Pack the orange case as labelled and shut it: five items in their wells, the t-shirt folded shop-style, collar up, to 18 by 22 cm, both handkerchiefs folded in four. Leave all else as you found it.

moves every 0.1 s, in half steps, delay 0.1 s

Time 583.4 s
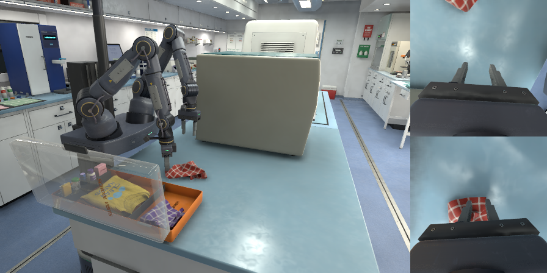C520 R457638525499600500481500598031e440503531 L480610573497600493407500538050e458487615

hold
R498498500500500500497
R498498500500500500508
hold
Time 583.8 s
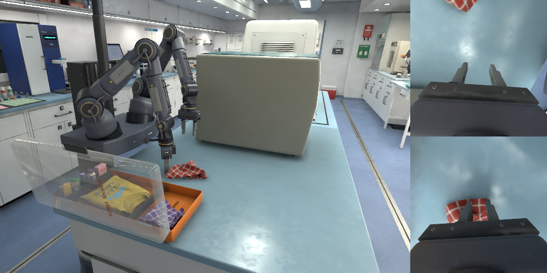C520 R456639525500600500482500598028e440504531 L480610573497600493407500538050e458487615

hold
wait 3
R498500500500498500500
R498502500
hold
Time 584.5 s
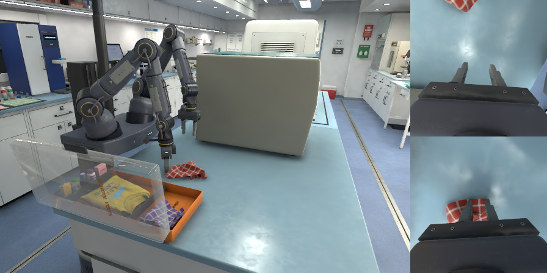C520 R456639525500600500481500598029e440504531 L480610573497600493407500538050e458487615

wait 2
R500500500
hold
R498502500
R498502500
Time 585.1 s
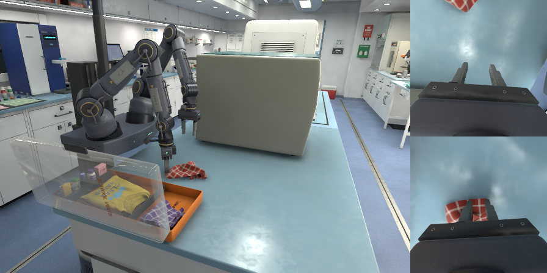C520 R457640525500600500481500598029e440504531 L480610573497600493407500538050e458487615

R498504500
hold
R498502500502500500494
hold
R498502500500500500500
hold
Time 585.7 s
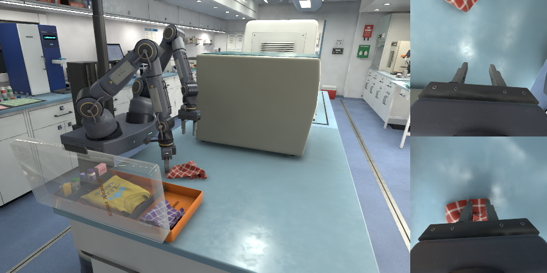C520 R457640525500600500481500598023e440504530 L480610573497600493407500538050e458487615

hold
hold
R498502500500500500496
hold
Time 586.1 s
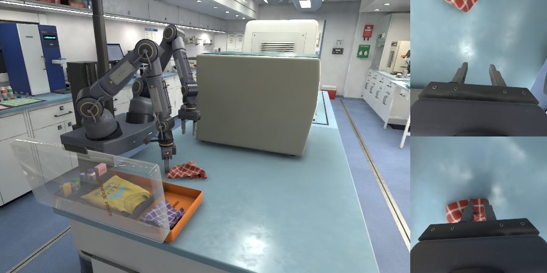C520 R457640525500600500481500598019e441504530 L480610573497600493407500538050e458487615

hold
hold
R498502500500500500494
hold
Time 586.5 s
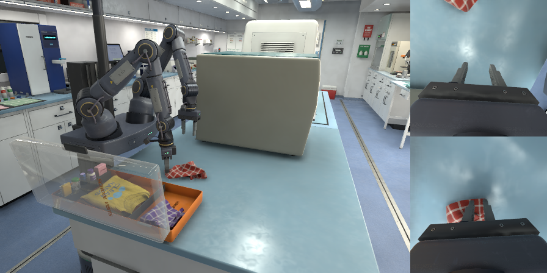C520 R457640525500600500481500598014e440504530 L480610573497600493407500538050e458487615

hold
hold
R498502500500500500496
hold
hold
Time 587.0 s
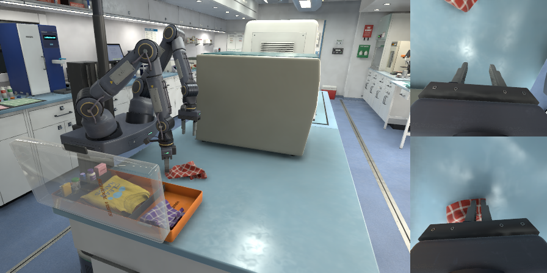C520 R457640525500600500481500598010e441504530 L480610573497600493407500538050e458487615

hold
R498502500500500500497
R498502500500500500497
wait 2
R498502500500500500495
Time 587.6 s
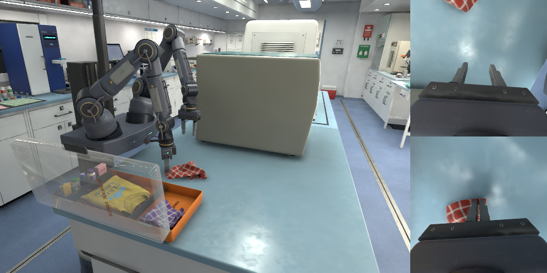C520 R457640525500600500481500598000e441504530 L480610573497600493407500538050e458487615

hold
hold
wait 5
R490502497
R479502489
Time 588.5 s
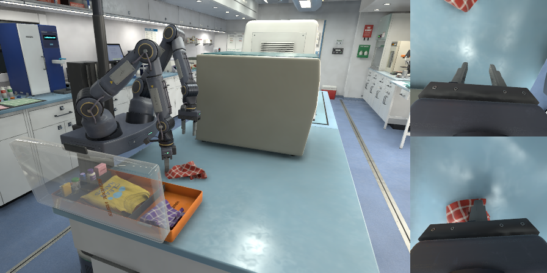C520 R456640525500600500481500598000e440504530 L480610573497600493407500538050e458487615

R469502482
R467500480
R467500480
R467502480
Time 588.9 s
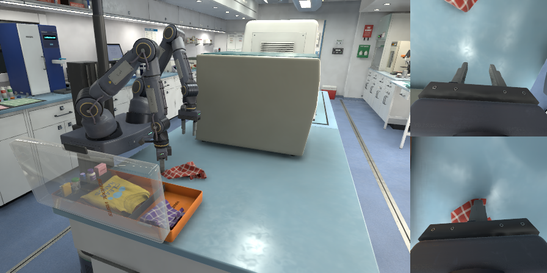C520 R450640521500600500481500598000e440503525 L480610573497600493407500538050e458487615

R467502480
R467502480
R467502482
R467502482
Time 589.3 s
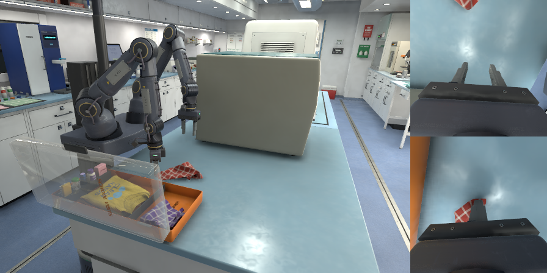C520 R444640517500600500481500598000e439503519 L480610573497600493407500538050e458487615

R467500480
R467500480
R467502482
R469502482
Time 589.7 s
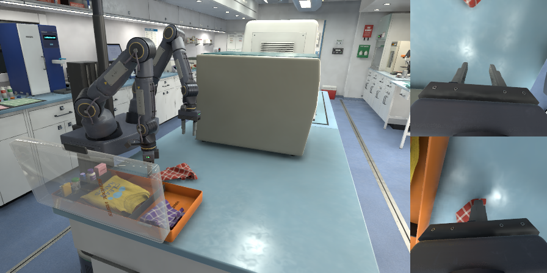C520 R436640512500600500481500598000e438503512 L480610573497600493407500538050e458487615

R473502486500500500500
R486502493
hold
hold
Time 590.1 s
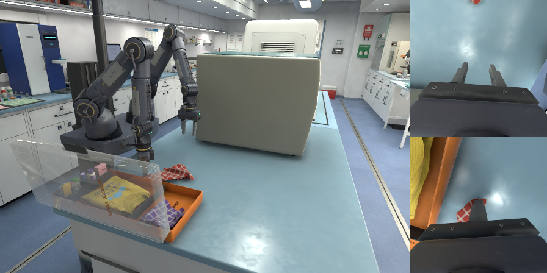C520 R434640511500600500481500598000e437503509 L480610573497600493407500538050e458487615

hold
R498478498500498500500 L489502483498496500493
R498454498500496500510 L478508463498490502485
R498440498500488498507 L467512446496486504500
R496434496502482498510 L460516435496484504500
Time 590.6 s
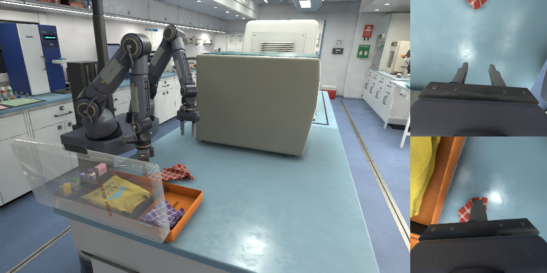C520 R434633510500600500479500598000e429495512 L477612568497600492406500533036e459488609

R494440494502474498500 L460516435496484504500
R495452492502470498506 L466516440496488504500
R495458492502466496500 L468516444496488502500
R495462490504466496509 L467514448498488502500
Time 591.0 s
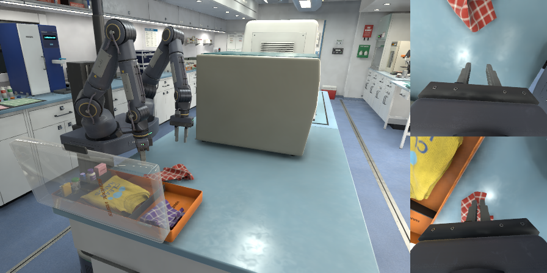C520 R433621509502600502459499591016e415485512 L469615554495599489403498523035e458490597

R493466488504468498500 L471512450498488504500
R491470485502468496506 L473514452496488504500
R491476485502466496500 L475514458496488502500
R489480485504468498505 L478510465498488502500
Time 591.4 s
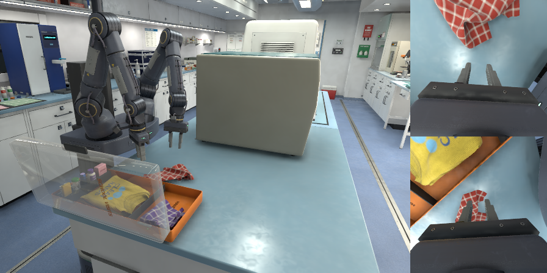C520 R431614505504600506435498576029e403481506 L463619542494599486401496513035e457493588

R489484485504472498500 L482508473498488504500
R489492487502476498500 L487508481498490502500
R493496491502482498500 L493506488498494502500
R494498494502488498500 L494504494498496502500
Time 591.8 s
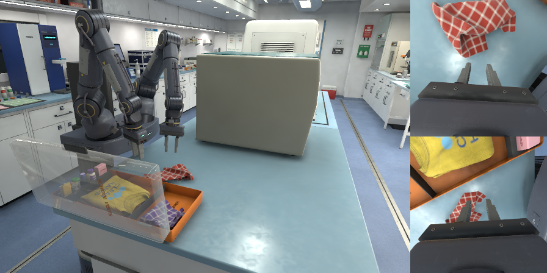C520 R430612503504600509423497564034e397481501 L460621537494599485400494506035e456495584

R496498498500494498500
R498498500500498500503
R498498502
hold
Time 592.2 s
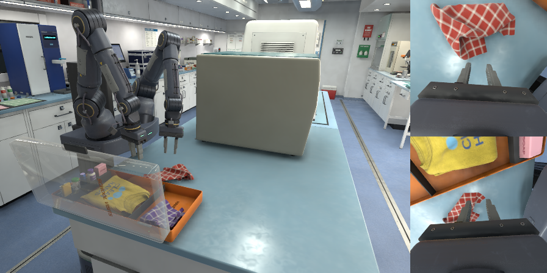C520 R429611502504599510420497560034e397481500 L460621537493598484400494504035e456495583

hold
hold
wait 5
R498498502500504500500 L503500492502494498500
R498496502502508500500 L509502481504488498497
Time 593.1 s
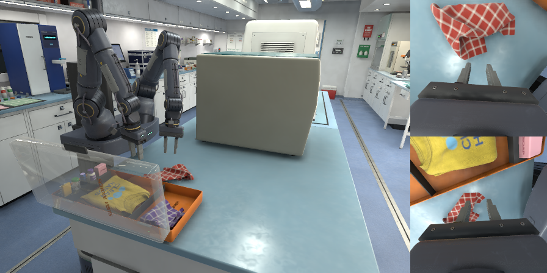C520 R429611502504599510421497561037e397481501 L460621537493599484400494504035e455495582

R496496498504512500500 L514506471506482498500
R494496496504516500500 L516512467508476499500
R492494497504520500500e483500485 L516516469510474499497
R492494497506520500500e483500485 L514520473510474499500
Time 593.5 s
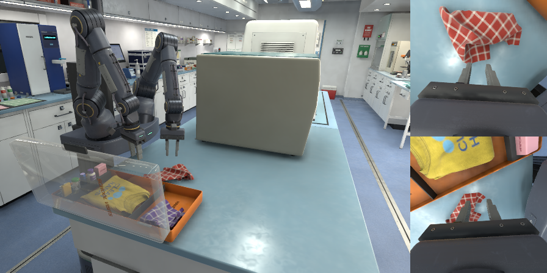C520 R428610501505599513429495570037e394481499 L464624529497599490401495486031e452499574

R492496497506518498500 L507524480510474497500
R492496497506518500500 L505526488508476497500
R492496497506522502500 L501532492506484498500
R492496497506524502500 L498538494502492500500
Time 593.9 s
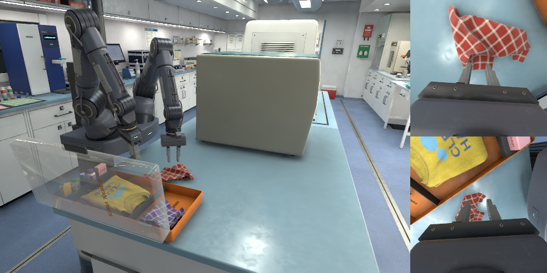C520 R427610500507598517440491580037e391481497 L465630525499600497405498469031e448505565

R492496497504520500500 L498536498
R492496499504516500500 L498532500
R494498502504512502500 L498524500
R496498502502508502500 L498518500
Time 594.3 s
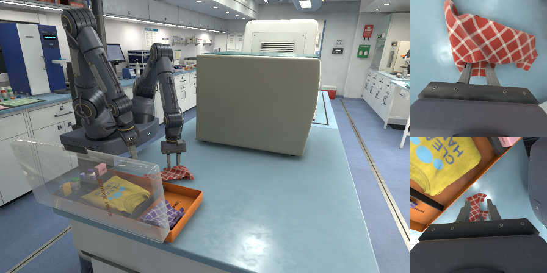C520 R425609499508598519451487586037e389481496 L465637525499600497405498468031e450510561

hold
hold
L500498502
hold
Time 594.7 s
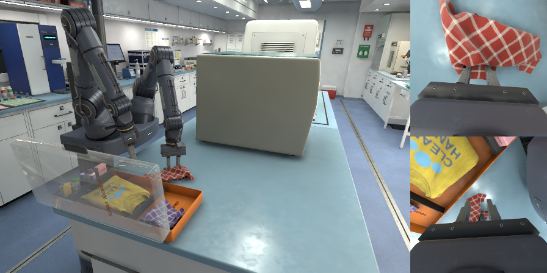C520 R425609499508598519453487587037e389480496 L465639525499600497405498468031e450511560

L500498502
L498490502
L496480504
L490474505
L481476509
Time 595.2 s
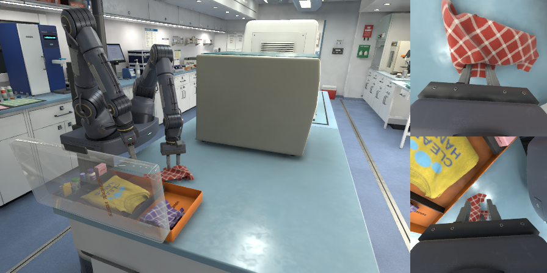C520 R425609499508598519453487587037e389480496 L463635525499600496405498468031e449508562

L473484512
L467494512
L465500512
L469506510
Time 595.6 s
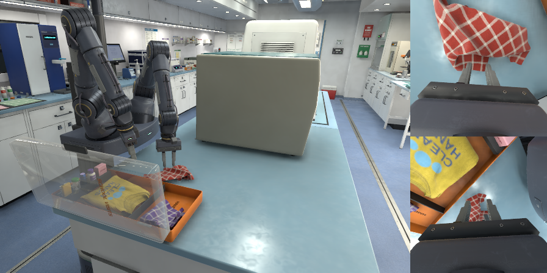C520 R425609499508598519453487587037e389481496 L457634527499600497405498468031e445505562

L480516507
L492522505
L498520504
L500514502
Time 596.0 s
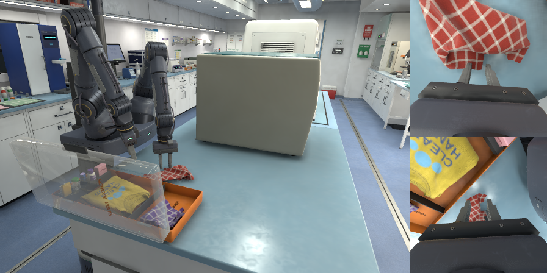C520 R425609499508598519453487587037e389481496 L455638528499600497405498468031e444507559

L500506502
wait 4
L500500502
hold
L498502502
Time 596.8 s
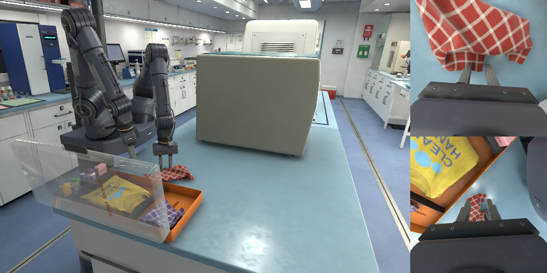C520 R425609499508598519453487587037e389481496 L455639528499600497405498468031e445508559

L498502502
L498502502
L500502502
L500502502500500500495
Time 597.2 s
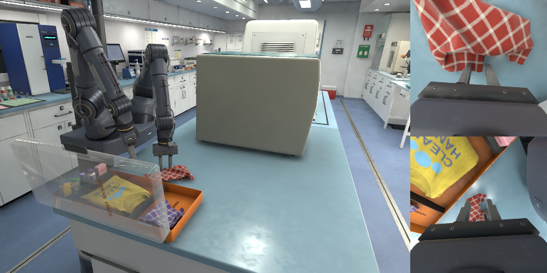C520 R425609499508598519453487587037e389480496 L455639528499600497405498468031e445509559

hold
hold
hold
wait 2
L498500502500500500494
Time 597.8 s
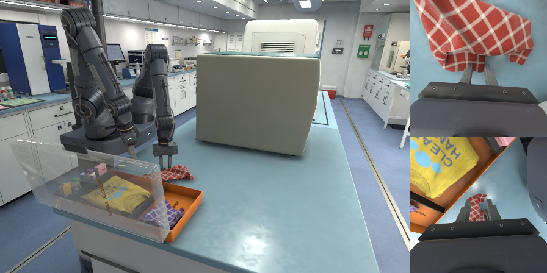C520 R425609499508598519453487587037e389481496 L455639528499600497405498468026e444509558

hold
L498502502
hold
L500502502500500500496
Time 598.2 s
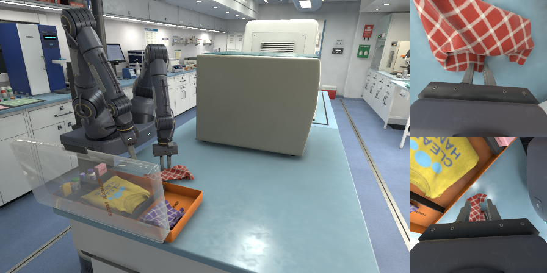C520 R425609499508598519453487587037e389481496 L455639527499600497405498468021e444509558

hold
L498500502
hold
L500502502498500502495
hold
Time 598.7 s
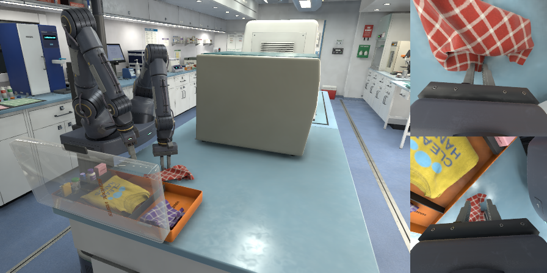C520 R425609499508598519453487587037e389481496 L455639527499600497405498468012e445509559

hold
hold
L500500502500500500497
hold
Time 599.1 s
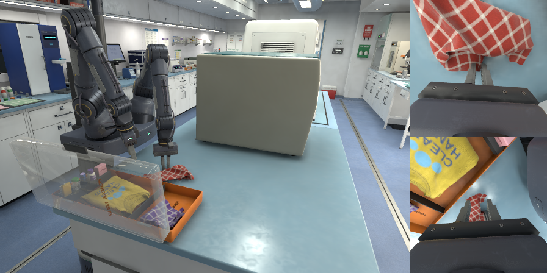C520 R425609499508598519453487587037e389481496 L455639527499600497405498468008e445509559

hold
L498502502
L498502502500500498497
hold
L500500504500500500505
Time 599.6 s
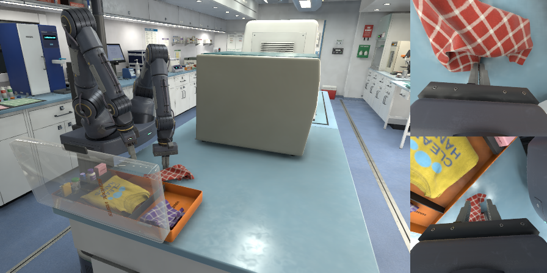C520 R425609499508598519453487587037e389481496 L455639527499600497405498468002e444509558

hold
L500502502500500500495
hold
hold
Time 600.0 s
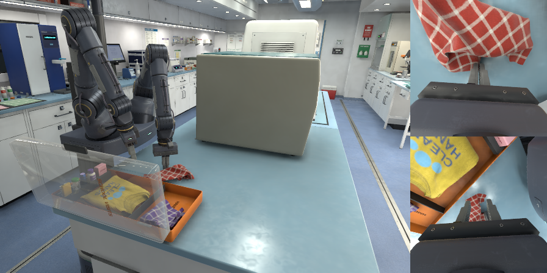C520 R425609499508598519453487587037e389481496 L455639527499600497405498468004e444509558

hold
hold
hold
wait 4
L499490508500504500500
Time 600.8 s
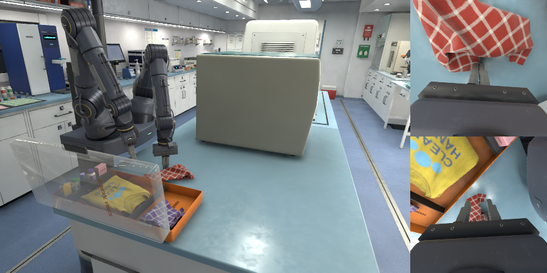C520 R425609499508598519453487587037e389481496 L455639527499600497405498468002e444509558

L499482514498508500500
L501478522498514500500
L502476530498520500500
L502482532498522500500
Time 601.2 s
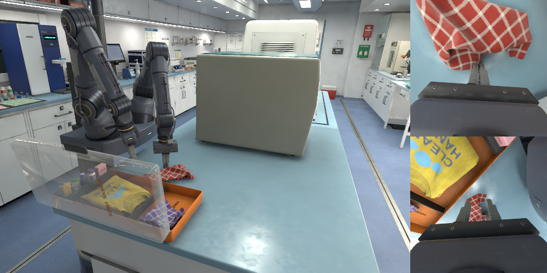C520 R425609499508598519453487587037e389481496 L455636531499600496403498476002e446504563

L502488532498524500500
L502492532498526500500
L500494532498526500500
L500494534498526498500
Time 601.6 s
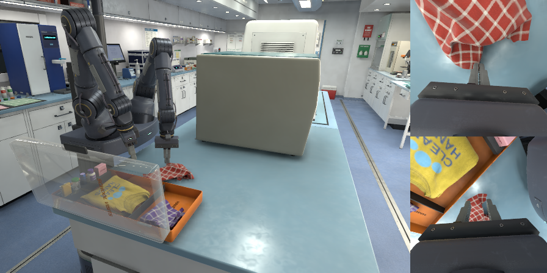C520 R425609499508598519453487587037e389481496 L456634537498600495400498494002e450502569

L502494536498526498500
L504494534498526500500
L502496534498526500500
L502498536498526498500
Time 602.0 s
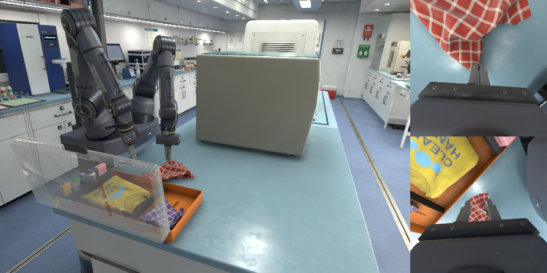C520 R425609499508598519453487587037e389481496 L456632545498600494401498514002e453500574

L502498536498524498500
L502498534500522500500
L502498528500520500500
L501498522500516500500
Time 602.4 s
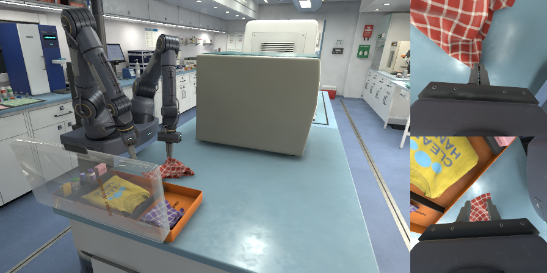C520 R425609499508598519453487587037e389481496 L457632552497600494405499531002e456499578

L501498516498510500500
L499500510
L500500504500502498500
hold
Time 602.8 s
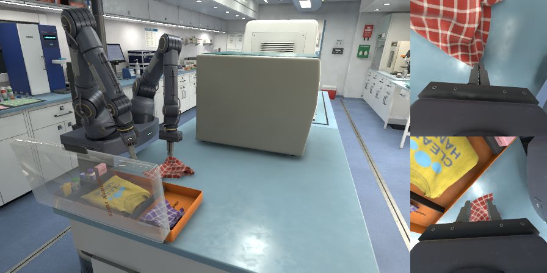C520 R425609499508598519453487587037e389481496 L457632554497600493407500537002e457498579

hold
R500500502
R505504514498496500500
R510512527496492500500
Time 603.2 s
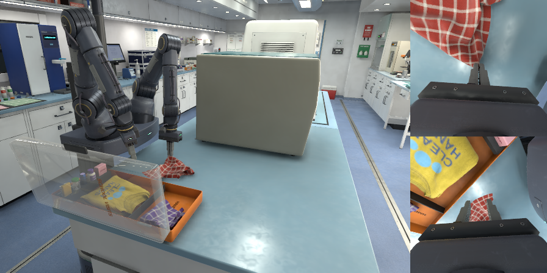C520 R425610499508598519452487587037e390481497 L457632554498600493407500538002e457498579

R515520541494488500500
R519528549492484501500
R519534549490480501500
R519538545490480499500
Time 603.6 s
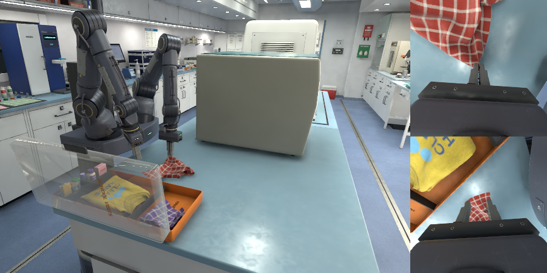C520 R429615508505599514443491582037e404483501 L457632554498600493407500538002e457498579

R515544541490480499500
R514550535490478501500
R510556529492482501500
R509558523494488500500
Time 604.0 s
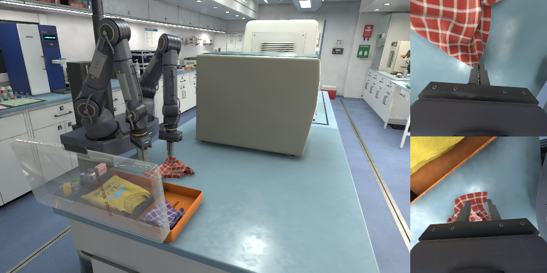C520 R433627517502600507430497572037e423491509 L457632554498600493407500538002e457498579

R505552514
R501542508498496500500
R500534506
R500524504
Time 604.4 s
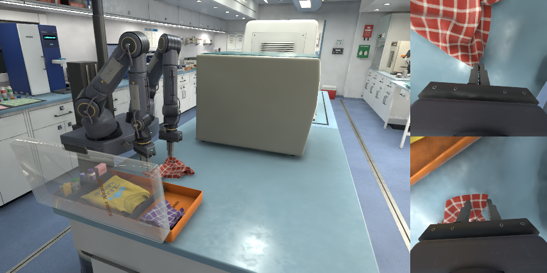C520 R434636519502600505428498569037e435501511 L457632554498600493407500538002e457498579

R500510502
R498502500
hold
hold
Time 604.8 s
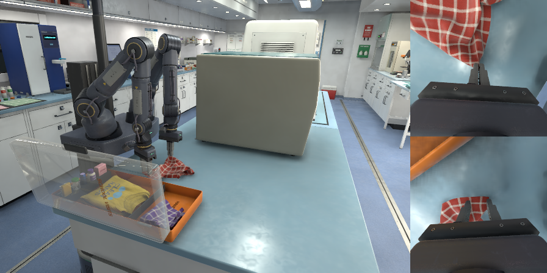C520 R434639519502600505428498569037e437502510 L457632554497600493407500538002e457498579

hold
hold
R498492500500498500500
R500488500
R504490498498498500500
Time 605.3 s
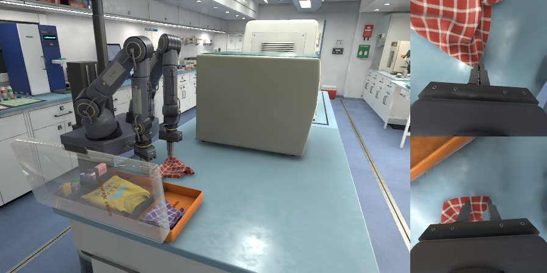C520 R434637519502600505427498568037e436501511 L457632554497600493407500538002e457498579

R508498497
R506506496
R500514500
R498510502
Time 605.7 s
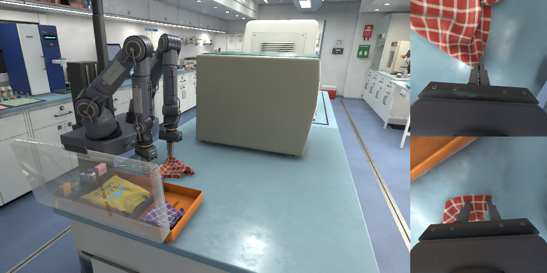C520 R435639518502600504427498568037e437502511 L457632554497600493407500538002e457498579

hold
hold
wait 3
R498500498
hold
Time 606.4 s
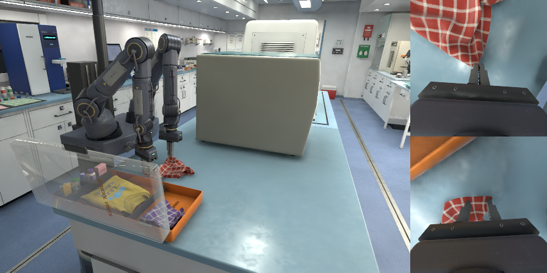C520 R435639518502600504427498568037e437503511 L457632554497600493407500538002e457498579

R500498500
R500498502500500500497
hold
hold
hold
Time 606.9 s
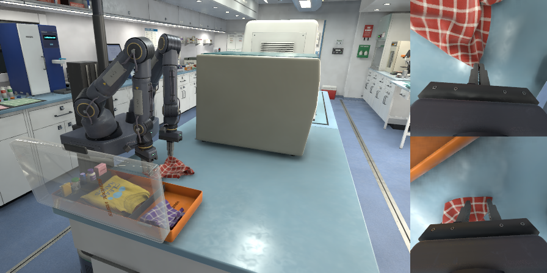C520 R435639518502600504427498568036e437502511 L457632554497600493407500538002e457498579

hold
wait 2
R498502502
R498502502500500498503
R500502502
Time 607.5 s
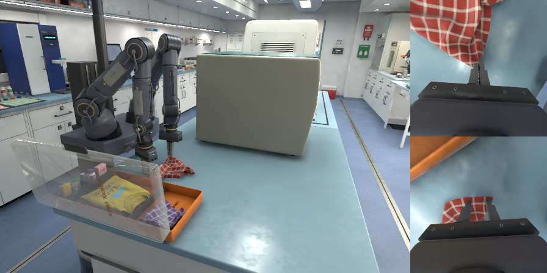C520 R435639518502600504427499568034e437503510 L457632554497600493407500538002e457498579

R500504500
hold
R498502502500500500495
hold
